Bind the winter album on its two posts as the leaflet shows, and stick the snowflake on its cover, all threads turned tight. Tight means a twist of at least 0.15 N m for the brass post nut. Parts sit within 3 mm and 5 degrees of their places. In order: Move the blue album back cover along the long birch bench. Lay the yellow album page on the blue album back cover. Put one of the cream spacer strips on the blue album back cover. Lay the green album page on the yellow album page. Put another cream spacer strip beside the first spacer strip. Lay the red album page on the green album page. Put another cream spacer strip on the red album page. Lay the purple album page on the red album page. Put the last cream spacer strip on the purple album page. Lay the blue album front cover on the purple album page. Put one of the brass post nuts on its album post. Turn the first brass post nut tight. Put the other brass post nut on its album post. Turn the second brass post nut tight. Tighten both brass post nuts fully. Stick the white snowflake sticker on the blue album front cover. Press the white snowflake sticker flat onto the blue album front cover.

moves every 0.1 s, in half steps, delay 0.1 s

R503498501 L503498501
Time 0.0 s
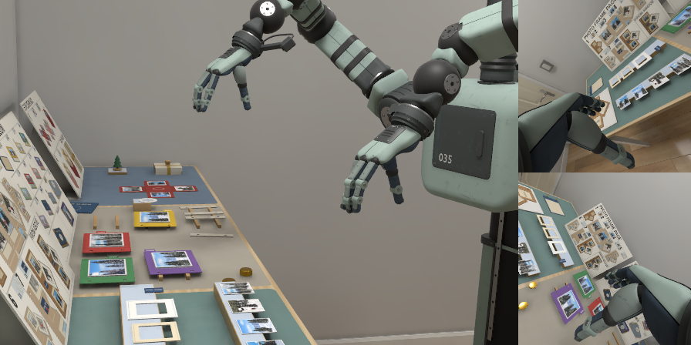C511 R479534592500600500415501448081t513490603i518589604m503590605r489590602e527491664 L539559506501600500585499552080t513510603i518411604m503411605r489410602e615479493

B502502498
B507508494
B514517489
B521526483
L501504488 B527533478
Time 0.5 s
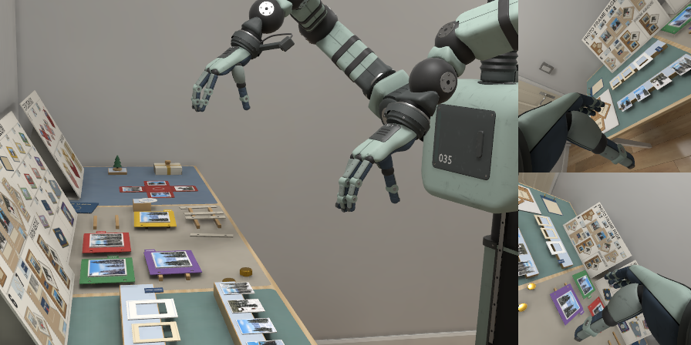C511 R478534589501600500413500450081t513490603i518589604m503590605r489590602e528491658 L536559501501600499587499549080t513510603i518411604m503411605r489410602e611479485

B532540474
B537545470
B541549467
B543551466
R502500499 B544553465
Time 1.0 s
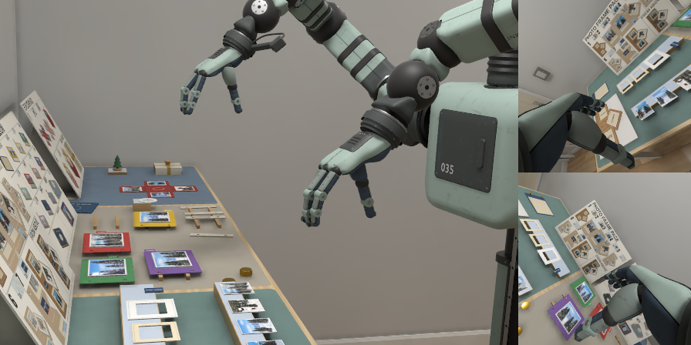C511 R473534573501600500408501460081t513490603i518589604m503590605r489590602e531491637 L521559480501600500592499539080t513510603i518411604m503411605r489410602e593479456

B545553464
B543551465
B540548467
L504498503 B537544471
B532538475
